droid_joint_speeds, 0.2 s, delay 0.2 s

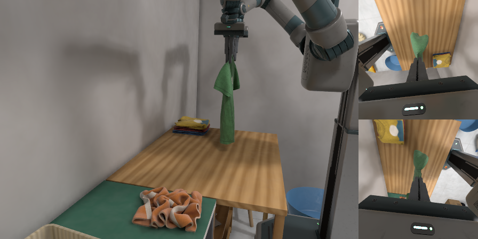R joints 140 30 -123 120 -48 56 -23, 472 -77 1226, 0 24 -97, -100 0 0, 2. L joints 143 35 -128 122 -48 57 -28, 473 124 1221, 0 -24 -97, 100 0 0, 3. Torso joints 783. Base. Camera 318 1413 1254, 28 -93 -24, -96 -29 1

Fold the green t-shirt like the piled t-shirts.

[0.00, -0.04, 0.01, -0.01, 0.01, -0.01, 0.03, 0.97, 0.01, 0.05, -0.01, 0.02, -0.01, 0.01, -0.02, 1.00, 0.000, -0.010, 0.131, -0.01]
